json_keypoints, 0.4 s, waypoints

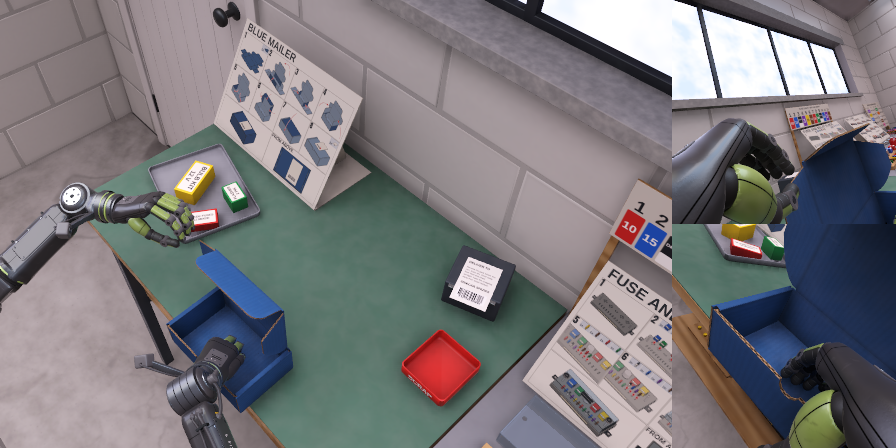R 438 46 868, -5 23 -97, 90 43 6, 75, tips 15 2 125, 21 92 126, 4 92 125, -13 92 121, -28 94 108. L 518 226 1046, 27 -81 -52, -50 34 -80, 12, tips 17 -37 121, 20 -62 124, 4 -67 124, -12 -70 122, -27 -73 109. Base. Camera 236 -542 2012, 43 47 -77, 74 -67 0
{"right": {"points": [444.0, 18.4, 984.3, 395.1, 25.5, 865.0, 480.6, 66.8, 870.3], "thumb": [15.1, 1.8, 124.5], "index": [20.9, 91.9, 125.6], "middle": [4.2, 91.8, 125.1], "ring": [-12.9, 92.5, 121.1], "little": [-27.5, 93.5, 107.6]}, "left": {"points": [485.7, 323.6, 1107.6, 510.5, 231.5, 1033.1, 526.4, 220.7, 1058.5], "thumb": [16.7, -37.3, 120.7], "index": [20.5, -61.7, 123.6], "middle": [4.0, -66.7, 123.9], "ring": [-12.4, -70.3, 122.0], "little": [-27.5, -73.0, 109.4]}, "base": [0.0, 0.0, 0.000]}

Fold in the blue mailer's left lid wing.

{"right": {"points": [445.8, 17.8, 971.5, 391.7, 23.3, 854.6, 477.1, 63.9, 855.1], "thumb": [15.2, 1.9, 124.5], "index": [20.9, 92.1, 125.6], "middle": [2.8, 91.4, 126.8], "ring": [-12.9, 92.2, 121.1], "little": [-28.0, 93.3, 107.6]}, "left": {"points": [510.9, 342.1, 1084.3, 508.6, 247.2, 1006.5, 550.8, 237.8, 1033.4], "thumb": [15.1, -23.7, 124.3], "index": [20.9, -70.1, 125.4], "middle": [4.0, -69.6, 125.0], "ring": [-12.4, -70.2, 122.0], "little": [-27.6, -73.5, 109.3]}, "base": [0.6, -0.5, 0.000]}
